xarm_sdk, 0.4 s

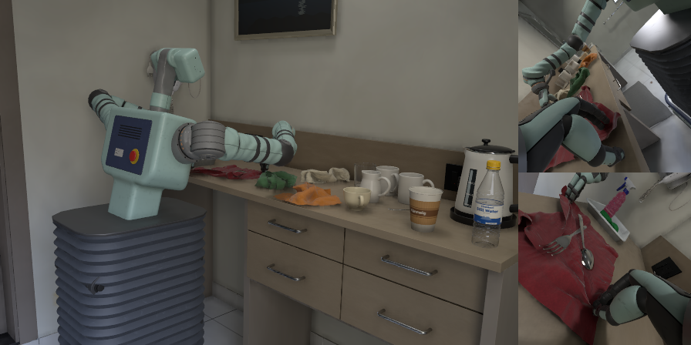R 624 40 859, 0 3 -100, 14 99 3, 0, tips 13 34 104, 18 41 105, 4 37 105. L 394 289 863, 1 -8 -100, -21 98 -8, 40, tips 13 -13 105, 18 -66 105, 3 -66 105. Base. Camera -797 -1386 1259, 68 70 -20, 72 -70 2
right.set_servo_cartesian([624.4, 40.2, 859.0, 178.4, -0.1, 172.1])
right.set_gripper_position(0)
right.move_thumb(13.4, 34.3, 103.9)
right.move_index(18.2, 41.4, 105.3)
right.move_middle(3.7, 36.9, 104.7)
left.set_servo_cartesian([393.8, 289.4, 862.7, -175.4, -0.2, -168.1])
left.set_gripper_position(426)
left.move_thumb(12.8, -12.8, 104.5)
left.move_index(17.7, -65.8, 105.1)
left.move_middle(3.3, -65.9, 105.0)
base.move(0.0, 0.0, 0.0)

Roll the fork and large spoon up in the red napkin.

right.set_servo_cartesian([624.3, 40.4, 859.0, 178.4, -0.1, 172.1])
right.move_thumb(15.9, 59.1, 90.9)
right.move_index(16.0, 23.2, 95.8)
right.move_middle(4.4, 29.1, 99.6)
left.set_servo_cartesian([394.3, 289.2, 872.9, -176.3, -0.2, -168.1])
left.move_thumb(13.0, -12.7, 104.6)
left.move_index(17.4, -66.2, 105.0)
left.move_middle(3.7, -66.3, 104.9)
base.move(-0.1, 0.0, 0.0)
